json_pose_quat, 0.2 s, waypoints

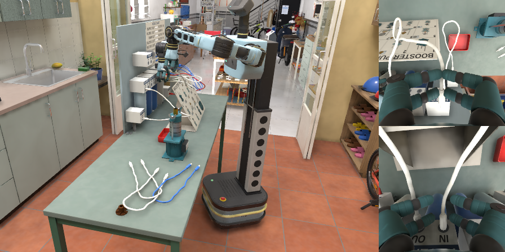R 522 -114 237, -3 2 -100, 47 88 0, 24, tips 19 -20 109, 19 20 109, -19 20 109, -19 -20 109. L 520 117 353, 5 -2 -100, 47 88 0, 0, tips 19 7 107, 19 -7 108, -19 -11 107, -19 10 107. Base. Camera 827 1677 722, -24 -89 -40, -97 25 3
{"right": {"position": [0.522, -0.114, 0.237], "rotation": [0.016, -0.242, -0.970, -0.005], "gripper": 0.024, "thumb": [0.019, -0.020, 0.109], "index": [0.019, 0.020, 0.109], "middle": [-0.019, 0.020, 0.109], "ring": [-0.019, -0.020, 0.109]}, "left": {"position": [0.520, 0.117, 0.353], "rotation": [0.028, 0.240, 0.970, -0.005], "gripper": 0.000, "thumb": [0.019, 0.007, 0.107], "index": [0.019, -0.007, 0.108], "middle": [-0.019, -0.011, 0.107], "ring": [-0.019, 0.010, 0.107]}, "base": [0.000, 0.000, 0.000]}

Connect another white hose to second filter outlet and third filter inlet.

{"right": {"position": [0.502, -0.113, 0.256], "rotation": [0.017, -0.242, -0.970, -0.005], "gripper": 0.023, "middle": [-0.019, 0.019, 0.109], "ring": [-0.019, -0.020, 0.110]}, "left": {"position": [0.520, 0.117, 0.354], "rotation": [0.027, 0.241, 0.970, -0.005], "thumb": [0.019, -0.005, 0.097], "index": [0.019, 0.011, 0.090], "middle": [-0.019, 0.008, 0.091], "ring": [-0.019, -0.007, 0.091]}}
